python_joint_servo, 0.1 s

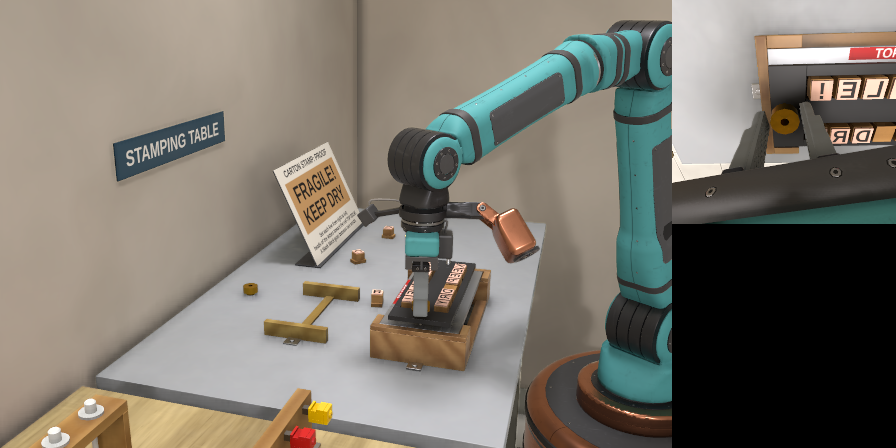R joints -38 9 98 0 72 -136, 601 417 91, 0 1 -100, -11 -99 -1, 34. Camera 714 1428 527, 1 -96 -29, -100 -1 -1
arm.servo_j([-0.657, 0.164, 1.712, 0.004, 1.257, -2.378])
arm.gripper.move(0.034)

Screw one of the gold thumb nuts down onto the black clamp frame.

arm.servo_j([-0.659, 0.165, 1.709, -0.003, 1.261, -2.897])
arm.gripper.move(0.019)
